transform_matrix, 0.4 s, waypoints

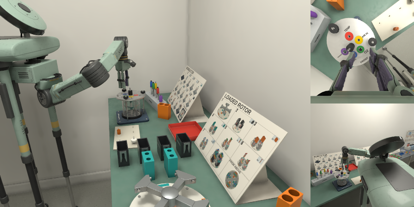R 551 246 233, 1 0 -100, -30 -96 0, 40. Base. Camera 985 -1035 624, -18 91 -36, 98 18 -3
matrix: 0.955 -0.297 0.006 0.551 -0.297 -0.955 0.001 0.246 0.005 -0.003 -1.000 0.233; gripper: 0.040
base: 0.000 0.000 0.000

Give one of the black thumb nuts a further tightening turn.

matrix: 0.803 0.596 0.000 0.525 0.596 -0.803 -0.001 0.311 -0.001 0.001 -1.000 0.225
